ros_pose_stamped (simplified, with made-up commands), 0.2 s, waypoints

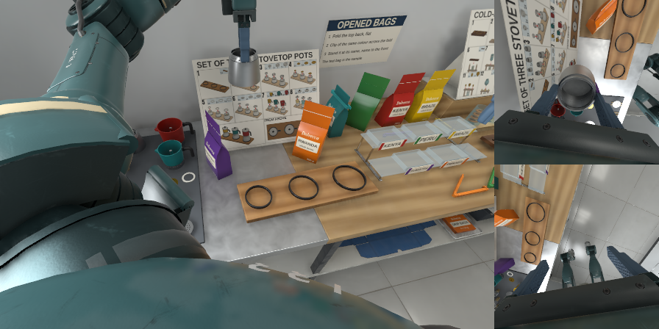R 480 -56 375, 0 0 -100, 0 -100 0, 110. L 487 466 336, 1 0 -100, -65 -76 -1, 67. Base. Head 45 47. Camera 88 55 536, 48 48 -73, 71 -71 0
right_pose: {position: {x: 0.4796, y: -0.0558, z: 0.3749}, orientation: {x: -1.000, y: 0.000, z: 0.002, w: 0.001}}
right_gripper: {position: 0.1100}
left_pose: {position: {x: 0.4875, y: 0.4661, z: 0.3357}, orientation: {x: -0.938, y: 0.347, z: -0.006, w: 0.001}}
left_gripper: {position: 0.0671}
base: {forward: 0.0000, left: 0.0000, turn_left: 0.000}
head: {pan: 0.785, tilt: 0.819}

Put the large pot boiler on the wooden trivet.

right_pose: {position: {x: 0.4775, y: -0.0544, z: 0.3762}, orientation: {x: -1.000, y: 0.000, z: 0.000, w: 0.000}}
left_pose: {position: {x: 0.4855, y: 0.4675, z: 0.3367}, orientation: {x: -0.938, y: 0.347, z: -0.008, w: 0.001}}
left_gripper: {position: 0.0572}
base: {forward: 0.0177, left: -0.0091, turn_left: 0.000}
